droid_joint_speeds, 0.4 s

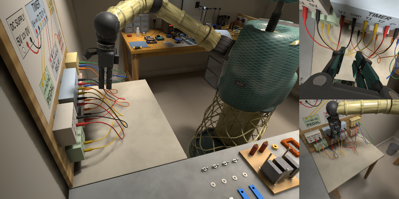R joints 130 39 53 81 -67 -83 64, 866 -325 282, 12 -8 -99, -54 -84 0, 31. Torso joints 572. Base. Camera 1171 255 676, -56 -57 -61, -73 69 3

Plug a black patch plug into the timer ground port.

[0.59, 0.11, -0.32, 0.91, -0.69, 0.04, 1.25, 0.07, 0.002, 0.000, 0.000, 0.000]
